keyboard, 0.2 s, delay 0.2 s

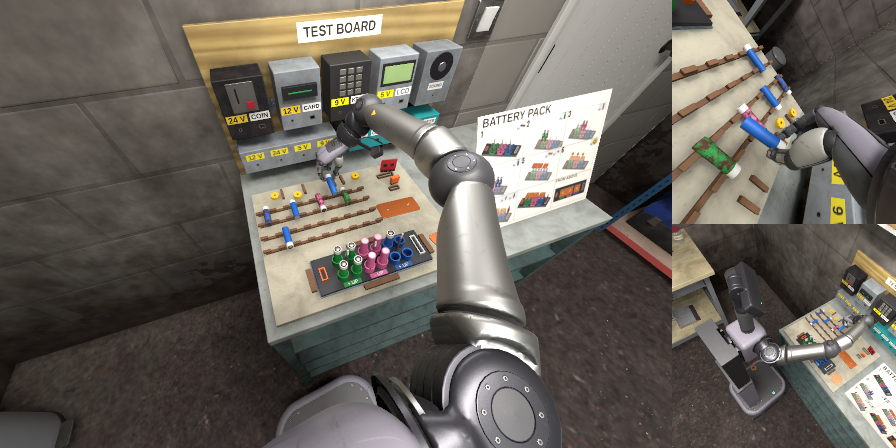R -20 459 525, -3 100 8, -95 0 -30, 5, tips 13 28 105, 13 53 106, 6 37 57, -8 35 50. Base. Head -25 52. Camera 1386, 0 79 61, 100 0 0

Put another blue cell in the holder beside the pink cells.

> a1 f9 w3 k1 q1 l1 x5
